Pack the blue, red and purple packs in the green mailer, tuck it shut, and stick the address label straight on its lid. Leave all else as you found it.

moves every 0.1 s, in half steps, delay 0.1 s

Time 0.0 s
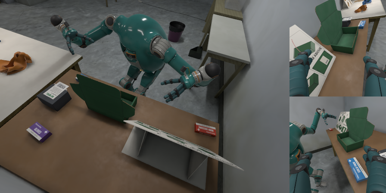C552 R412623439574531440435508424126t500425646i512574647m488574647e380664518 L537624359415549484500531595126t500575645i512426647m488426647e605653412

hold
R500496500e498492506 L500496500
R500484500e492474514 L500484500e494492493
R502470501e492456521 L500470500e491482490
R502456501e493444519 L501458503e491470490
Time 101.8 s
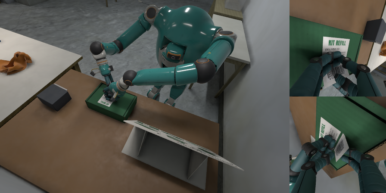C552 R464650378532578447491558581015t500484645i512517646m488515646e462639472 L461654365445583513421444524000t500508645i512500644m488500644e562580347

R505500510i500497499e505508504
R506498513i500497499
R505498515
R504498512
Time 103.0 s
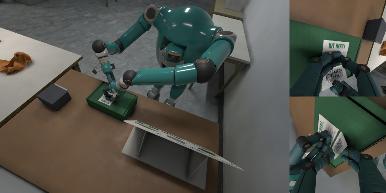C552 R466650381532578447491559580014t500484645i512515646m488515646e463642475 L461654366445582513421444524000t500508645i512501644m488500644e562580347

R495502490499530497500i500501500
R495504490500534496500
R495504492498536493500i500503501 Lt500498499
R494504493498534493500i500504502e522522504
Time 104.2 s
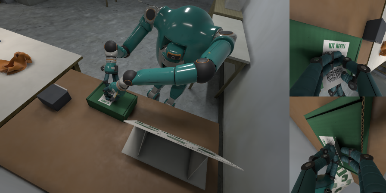C552 R463650379502572430557557560015t500484645i512516646m488515646e475653478 L461654365445582513421443524000t500509645i512501644m488501644e562580347

R497502503496522488500
R497502501497516490500e520512497 Lt500498499
hold
R498502499501502498500
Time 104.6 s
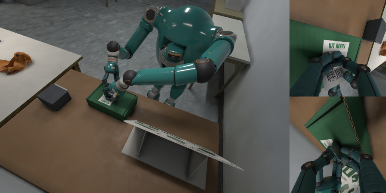C552 R463650379497569428571552547015t500484645i512516646m488515646e480656478 L461654365445582513421444524000t500509645i512501644m488501644e562580347

hold
hold
R501500503
R504496506
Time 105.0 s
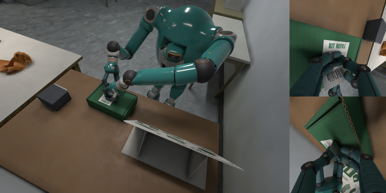C552 R463650380497569428572552546015t500484645i512516646m488515646e480656478 L461654365445582513421443524000t500509645i512501644m488501644e562580347

R505496510
R504496512
R506494513
R506494513
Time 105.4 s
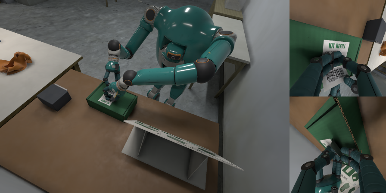C552 R464649382497569428572552546015t500484645i512516646m488515646e480656479 L461654365445582513421443524000t500509645i512501644m488501644e562580347

R504494512
R503496510
hold
R500500500
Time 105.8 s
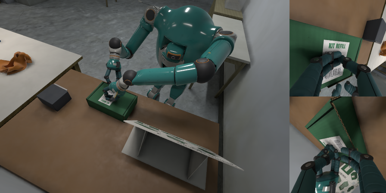C552 R465647385497569428572552546015t500484645i512516646m488515646e480656481 L461654365445582513421443524000t500509645i512501644m488501644e562580347

hold
hold
R498486512t500495500i500505500m500505500 L506500502501506498500
R496472528t500487500i500512500m500513500 L512486507501510498500
R486464542i500512500 L534482517500508500500i500497501
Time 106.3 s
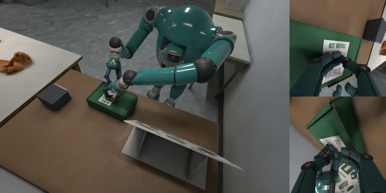C552 R465646386497569428572552546016t500483645i512516646m488516646e480656481 L461653366446583514421444525000t500509645i512500645m488500645e563580347

R473462550 L554490527
R461464552e478486524 L547512524
R452468554m500501500e475484527 L524528515
R450470554e459472547 L508524507m500501500
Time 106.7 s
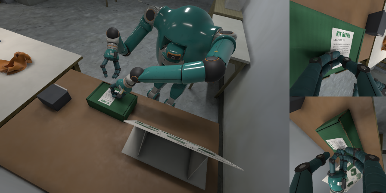C552 R460637396497569428572552546040t500471645i512527646m488528646e475653485 L470652370446583515422444528000t500508644i512498645m488498645e568575344

R451470552e457466552 L499512504i500499501m500499501
R458472544 L481510512
R466480532 L463510518i500498501e464510523
R481492516 L466510517m500498501
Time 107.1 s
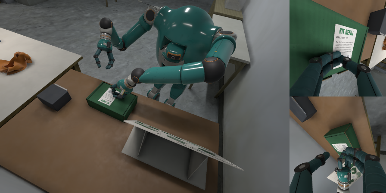C552 R449630407497569428572552546040t500471645i512528646m488528646e467647495 L469654372446583516422444528000t500509645i512500644m488500644e567576345

R494498504 L474510512t500498499
L469510514i500498501
L461510518
L469510514
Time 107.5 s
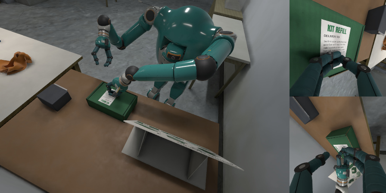C552 R447629410497569428572552546040t500471645i512528646m488528646e466647496 L463654375446583516422444528000t500509645i512500644m488500644e561577349

L482510504
L486510482
L479508458
L477508447i500498501
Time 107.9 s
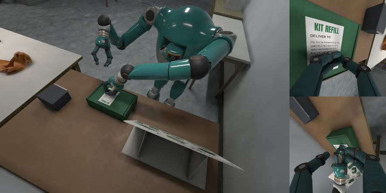C552 R447629410497569428572552546040t500471645i512528646m488528646e466647496 L458654375446583516422444528000t500509645i512500644m488500644e558580351

L480508450
L490508464
L501508479
L522510482
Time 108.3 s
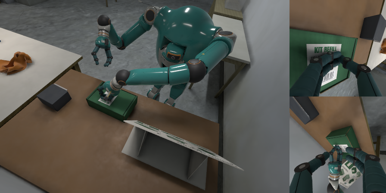C552 R447629410497569428572552546040t500471645i512528646m488528646e466647496 L454654366446583516422444528000t500509645i512500644m488500644e557585352

L538510478
L535510481t500497499m500498501
L524510488
L531510486
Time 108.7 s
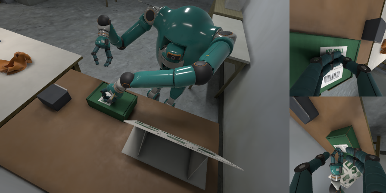C552 R447629410497569428572552546040t500471645i512528646m488528646e466647496 L459654362446583515422444528000t500509645i512501644m488501644e562583347

L541508481
R500500500 L534508483
L516508491
L506508496
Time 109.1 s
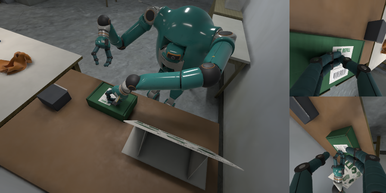C552 R447629410497569428572552546040t500471645i512528646m488528646e466647496 L466654360446583515422444528000t500509645i512501644m488501644e568582343

hold
hold
hold
L504486500t500499500i500495502m500496502
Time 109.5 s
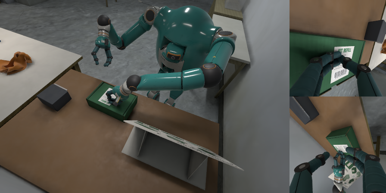C552 R447629410497569428572552546040t500471645i512528646m488528646e466647496 L466654359446583516422444528000t500509645i512501644m488501644e568582343

L511462500501498498500t500508501i500486503m500486503
L526444504500490500500t500518501i500480502m500477502
L550444508500482500500t500521501i500476501m500476501e538426489
L568452513500478500500t500515500m500482500e553416490
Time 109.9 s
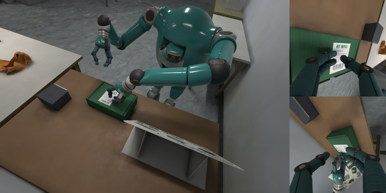C552 R447629410497569428572552546040t500471645i512528646m488528646e466647496 L471645360445583513421444524016t500519646i512487647m488486647e572575342

L580458515501474498500
L584462516501472498500t500502500
L580460515500474500500
L564468511501478498500
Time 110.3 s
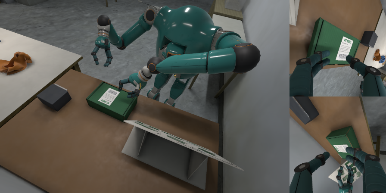C552 R447629410497569428572552546040t500471645i512528646m488528646e466646496 L488635363443582502418443508040t500530646i512472647m488472647e584558340

L546478509503484499500
L524490505501492498500
hold
hold
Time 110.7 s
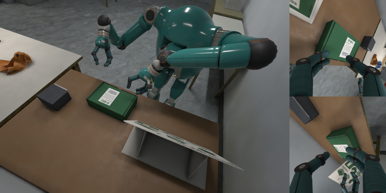C552 R447629410497569428572552546040t500471645i512528646m488528646e466646496 L497631364444583496417444500040t500529646i512472647m488472647e592553339

hold
L500500500
hold
hold
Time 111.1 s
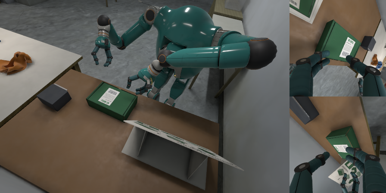C552 R447629410497569428572552546040t500471645i512528646m488528646e466646496 L497631364444583497417444500040t500529646i512472647m488472647e592552339

hold
hold
hold
hold
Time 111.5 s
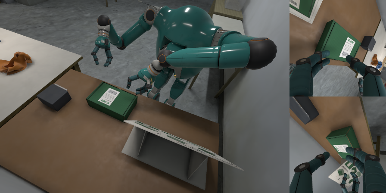C552 R447629410497569428572552546040t500471645i512528646m488528646e466646496 L497631364444583497417444500040t500529646i512472647m488472647e592552339

done
